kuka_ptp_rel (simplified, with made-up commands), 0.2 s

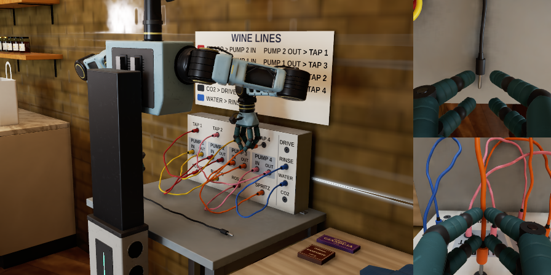R joints 76 44 -93 118 73 -83 -16, 393 -118 255, 4 0 -100, -4 100 0, 0, tips 19 -6 132, 19 10 132, -19 10 131, -19 -8 131. L joints 36 86 -106 126 30 -43 68, 178 339 70, 0 0 -100, -100 -1 0, 15, tips 19 16 131, 19 -16 131, -19 -15 131, -19 16 131. Torso joints 933. Base. Camera -906 -1302 663, 66 72 -21, 74 -68 1

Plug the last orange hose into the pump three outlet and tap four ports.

R: PTP_REL {A1 0.28, A2 -0.52, A3 0.25, A4 -1.89, A5 1.08, A6 -0.23, A7 -2.24}
R: GRIP(0.0)
L: GRIP(15.5)
